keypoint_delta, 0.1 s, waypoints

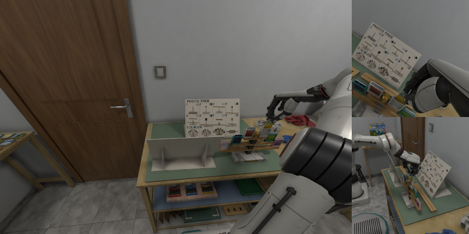R 516 341 521, -12 99 4, -11 -6 99, 0, tips 21 58 176, 33 76 177, 8 75 178, -14 61 80, -31 59 72. Base. Camera 636, 0 53 85, 100 0 0

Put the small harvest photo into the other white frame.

R487505500512500499512500499t501516494i498492497m499491496r500500500l501500500 B500500500
